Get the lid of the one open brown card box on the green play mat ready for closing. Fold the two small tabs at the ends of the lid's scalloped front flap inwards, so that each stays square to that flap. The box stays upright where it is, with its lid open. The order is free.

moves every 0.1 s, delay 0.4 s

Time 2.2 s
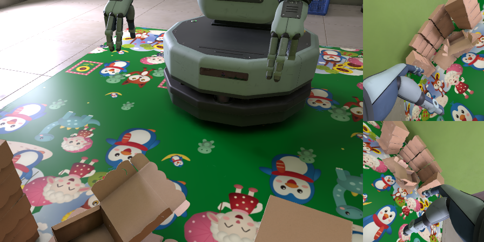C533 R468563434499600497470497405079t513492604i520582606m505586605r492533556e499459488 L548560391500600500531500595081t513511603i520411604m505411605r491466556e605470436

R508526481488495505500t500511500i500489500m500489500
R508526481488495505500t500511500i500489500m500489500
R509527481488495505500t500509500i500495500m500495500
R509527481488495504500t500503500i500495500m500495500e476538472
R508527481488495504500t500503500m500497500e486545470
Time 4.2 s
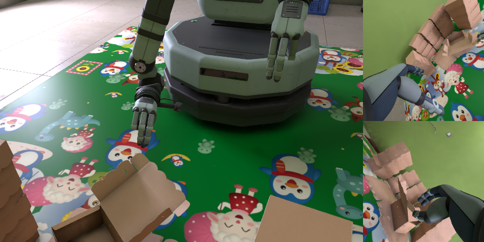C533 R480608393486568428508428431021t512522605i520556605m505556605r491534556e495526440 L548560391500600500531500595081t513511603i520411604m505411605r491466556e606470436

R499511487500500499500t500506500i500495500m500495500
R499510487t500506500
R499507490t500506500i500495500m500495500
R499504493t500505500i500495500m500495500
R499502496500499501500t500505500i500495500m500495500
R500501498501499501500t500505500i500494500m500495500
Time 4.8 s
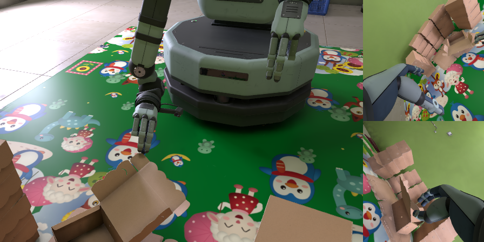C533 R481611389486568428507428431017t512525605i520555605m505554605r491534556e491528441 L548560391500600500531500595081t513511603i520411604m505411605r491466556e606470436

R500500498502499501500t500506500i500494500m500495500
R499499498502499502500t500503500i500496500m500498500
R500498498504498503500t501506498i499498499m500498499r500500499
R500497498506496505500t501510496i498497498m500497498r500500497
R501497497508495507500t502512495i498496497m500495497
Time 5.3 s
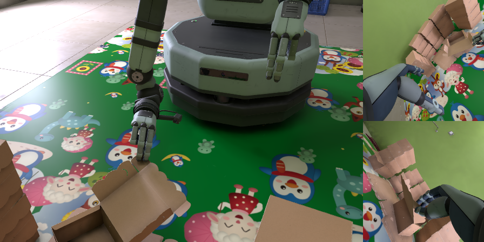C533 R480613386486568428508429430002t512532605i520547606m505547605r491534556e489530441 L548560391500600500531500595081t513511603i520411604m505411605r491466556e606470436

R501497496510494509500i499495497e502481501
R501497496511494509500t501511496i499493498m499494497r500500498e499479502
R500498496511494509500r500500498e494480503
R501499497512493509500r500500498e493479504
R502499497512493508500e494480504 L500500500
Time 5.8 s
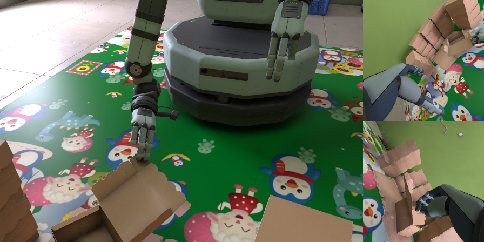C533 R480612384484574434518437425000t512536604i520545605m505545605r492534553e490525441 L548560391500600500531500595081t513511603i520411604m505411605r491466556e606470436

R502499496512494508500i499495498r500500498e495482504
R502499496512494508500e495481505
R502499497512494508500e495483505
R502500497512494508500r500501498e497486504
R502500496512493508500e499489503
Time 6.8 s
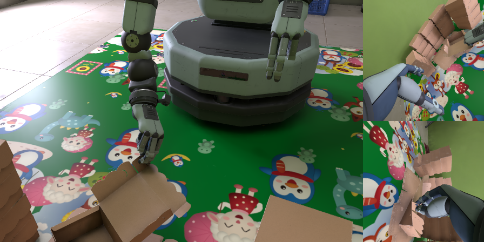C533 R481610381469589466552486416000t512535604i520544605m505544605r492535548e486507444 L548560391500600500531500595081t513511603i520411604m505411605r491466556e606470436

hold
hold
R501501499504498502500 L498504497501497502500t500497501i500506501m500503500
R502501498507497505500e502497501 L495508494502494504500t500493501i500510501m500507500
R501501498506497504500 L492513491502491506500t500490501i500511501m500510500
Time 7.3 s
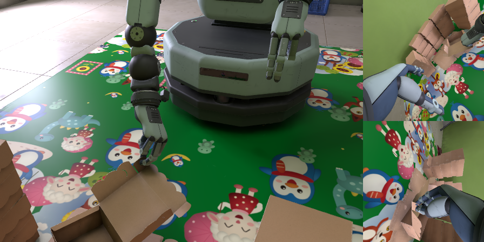C533 R482610381463589475558501419000t512535604i520544605m505544605r491536547e487506445 L548560391500600500531500595081t513511603i520411604m505411605r491466556e606470436

R500501499503498502500t501509497i499496498m500496498e496499501 L490515488502488508500t500489500i500510500m500511500
R500501500500500500500t500503499i500499499m500499499 L490517486503487509500t500490500i500510500m500511500
R500500501498501499500t500499500i500501500m500501500 L490517485504486510500t500490500i500511500m500511500
R500500501497501498500 L490517485504486510500t500489500i500511500m500511500
R499500501497501498500t500499500i500501500m500501500 L490518486503486510500t500488500i500511500m500511500
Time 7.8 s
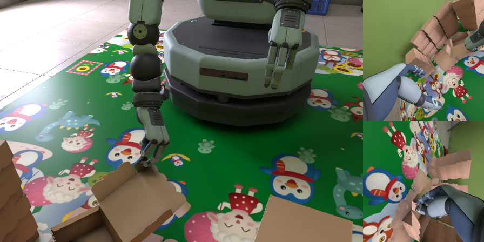C533 R482610380459589480561511422000t512535604i520544605m505544605r491536547e487506445 L545564388493600502521499598069t513502605i520422606m505419605r491466556e603472433

R499500502498501499500t500499500i500501500m500501500 L490518486503486510500t500489500i500505500m500511500
R500499502498501499500t500497500i500503500m500503500 L490517485504487509500t500490500i500505500m500505500
R501497502499501499500t500493500i500506500m500506500r500499502 L490517485504487509500t500497500i500504500m500505500
R502495502t500491500i499509500m500510500r500498505 L490518486503486510500t500497500m500503500
R504490503t501491500i499508500r500498507 L490518486503486510500t500496499i500503499m500503499r500500499
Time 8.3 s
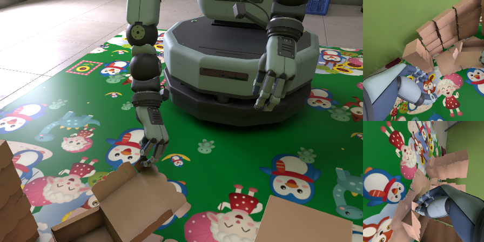C533 R482610380461589478560506420000t512533605i521546605m505546605r491536547e485506445 L539573380473596505495494600036t513486605i520439606m505436605r491466556e598480424

R505484506 L490518486504486509500t501485496i499508498m500507497r500500498
R502476511r500500504 L489518486504486509500t499500500i500501500m500501500r500500499
R496472517t500499500 L489518486503486510500t500495499i500503500m500503500r500500499
R484473522 L490517486503486510500t499506502i501496501m500497502r500500501
R474477527 L489518486503487510500t500504501m500498501
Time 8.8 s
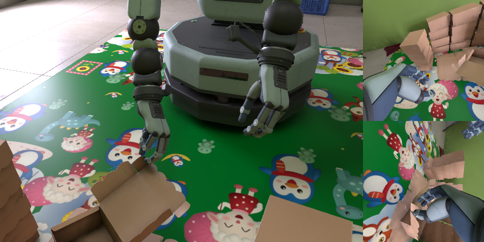C533 R483606382462589477559505420019t512524605i520555605m505556605r492534552e486503446 L533583371455589502471483594021t513478604i520444605m505443605r491466556e593490417

R468481528 L488518487503487509500
R466483527500501500500 L489518487504486509500
R466484527 L489518487504486510500
R469485525 L488518487503486510500
R475488520 L487517488503486509500
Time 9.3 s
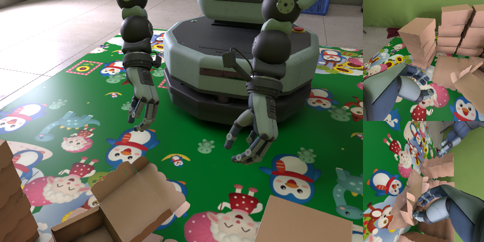C533 R476592393462589477560505420022t513522605i520556605m505557605r492534555e483488454 L526592363440580494452470582020t512476604i520444605m505444605r491466555e589502412

R482490515 L486517489504486509500
R491495509 L487516490503487509500
R497499503 L487514492502489508500
L489510495502492506500
L492507497502494504500
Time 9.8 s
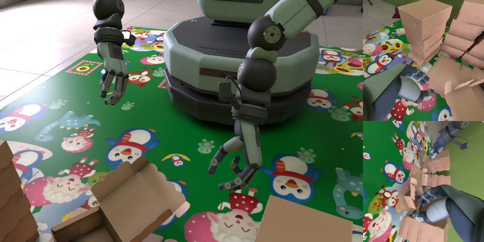C533 R459584406461589477559505420022t513522605i520556605m505557605r492534555e471479465 L519601355430569482439454564022t513478604i520444605m505443605r491466556e583515409

R501500500
L499502500500499501500
hold
hold
L493505497501500499500
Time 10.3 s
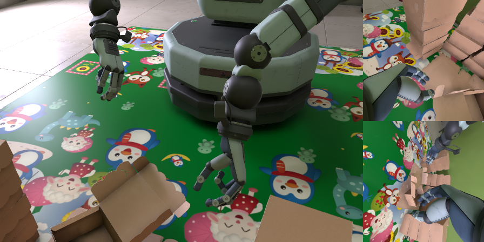C533 R458583408461589477559505420022t513522605i520556605m505557605r492534555e470478467 L513607352426561473435444551022t513478604i520444605m505443605r491466556e577524409

L486510495502500498500t500498500i500502500m500502500
L484512496t500494500i500505500m500505500
L486509496i500505500m500505500
L489507497t500495500i500506500m500505500
L493505499t500496500i500506500m500505500
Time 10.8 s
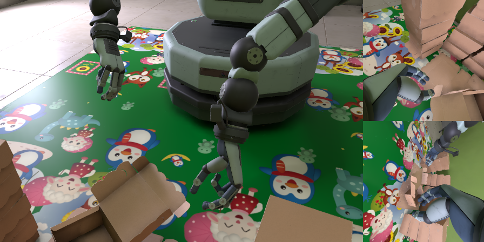C533 R458583408461589477559505420022t513522605i520556605m505557605r492534555e470478467 L510609351426562473435444551022t513478604i520444605m505443605r491466556e574526410

L497502499499500499500t500496500i500506500m500505500
L498501500499501499500t500496500i500506500m500506500
L498500501498501499500t500496500i500506500m500506500
L498499501497501499500t500495500
L498498502496502498500t500498499m500501499
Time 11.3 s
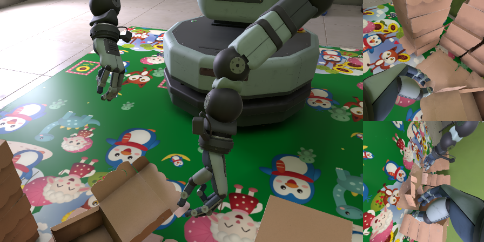C533 R458583408461589477559505420022t513522605i520556605m505557605r492534555e470478467 L504613349427563473434444550007t513471605i520452606m505451606r491466556e566533413

L497498503493504496500t501494497i498503498m500502498r500500499
L497497503490505494500t501490496i498505498m500504497r500500497
L496497504487506493500t501489496i498505498
L497498503486506493500m499504498
L497499503487507492500i498506498r500500498
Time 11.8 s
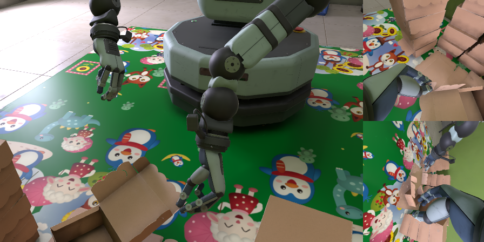C533 R458583408461589477559505420022t513522605i520556605m505557605r492534555e470478467 L503612349428564472434450555000t513468605i521457606m505456605r491466556e564533414

L497500503487507491500r500500498
L497500504487506491500r500500498
L498501504487506491500r500500498
L498501504487506491500
L498501503488506493500r500499498
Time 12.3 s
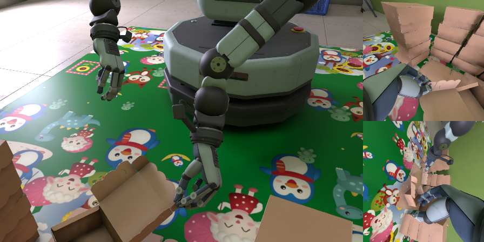C533 R458583408461589477559505420022t513522605i520556605m505557605r492534555e470478467 L502611351434566465436475573000t512466604i520457606m505457605r491466552e560531416

L499500502491505494500
L499500502495502496500
Lr500499498
hold
hold
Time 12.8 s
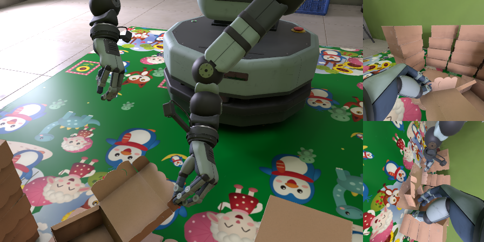C533 R458583408461589477559505420022t513522605i520556605m505557605r492534555e470478467 L501611352440567457444503582000t512466604i519457606m505457605r491466549e555533419

L500501501497502499500
L499501501495503497500e503503498
L499501501496502497500
Lt501492498i499504499m500503499r500499500
L500500500500500501500t500497499i500501499m500501499r500499500
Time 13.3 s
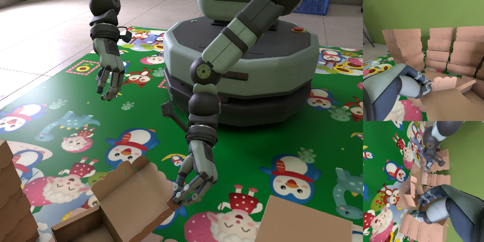C533 R458583408461589477559505420022t513522605i520556605m505557605r492534555e470478467 L500610353442567455445507583000t512466604i519457606m505457605r491465547e553533420

L501500500502499502500t500501500i500499500m500499500r500501500
L501500499503499502500r500501500
L501500499502499502500t500501500m500499500
L501500499502499501500t500501500i500499500m500499500
L502499500502499501500t500503500i500497500m500497500
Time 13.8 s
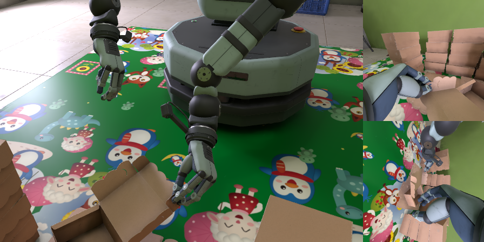C533 R458583408461589477559505420022t513522605i520556605m505557605r492534555e470478467 L500611353442567454447512584000t512467604i520457606m505456605r491464547e554535420

L503497501t500507500i500490500m500493500r500501502
L504496502t501510500i500487500m500490500r500501504
L507492504i500491499m500491500r500501506
L512487508t500504500
L518478514t500501500i500499500r500500504
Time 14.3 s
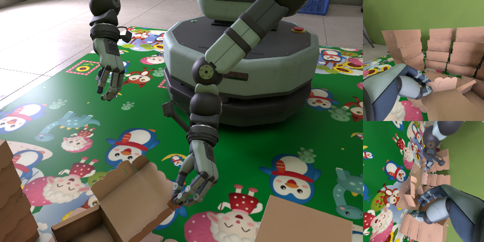C533 R458583408461589477559505420022t513522605i520556605m505557605r492534555e470478467 L501610353441567455445507583003t512470604i519454606m505454605r491465547e555534419

L522471520r500500503
L523466525
L522465527
L519470524
L514478518
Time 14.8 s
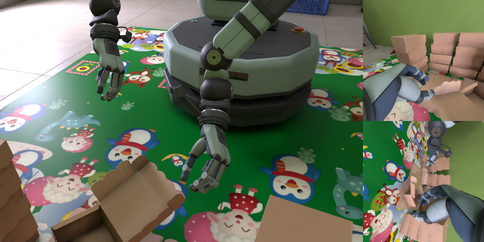C533 R458583408461589477559505420022t513522605i520556605m505557605r492534555e470478467 L508602358441567455445507583022t513478604i520443605m505444605r491466554e560524416

L507489510
hold
L501501500
hold
hold
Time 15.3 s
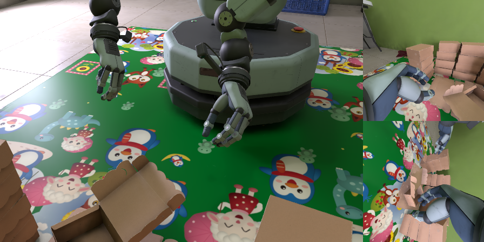C533 R458583408461589477559505420022t513522605i520556605m505557605r492534555e470478467 L517586370441567455445507583022t513478604i519443605m505444605r491466555e568508415

hold
hold
hold
hold
hold
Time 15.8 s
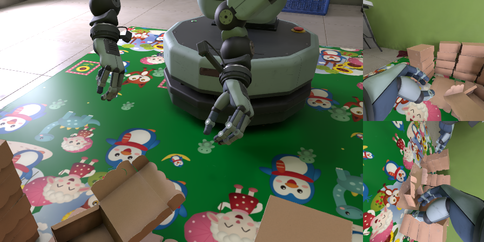C533 R458583408461589477559505420022t513522605i520556605m505557605r492534555e470478467 L518586370441567455445507583022t513478604i519443605m505444605r491466555e569507415

hold
hold
hold
hold
hold
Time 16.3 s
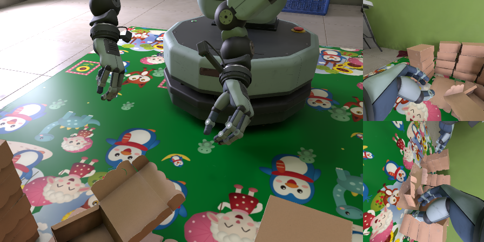C533 R458583408461589477559505420022t513522605i520556605m505557605r492534555e470478467 L518586370441567455445507583022t513478604i519443605m505444605r491466555e569507415

done
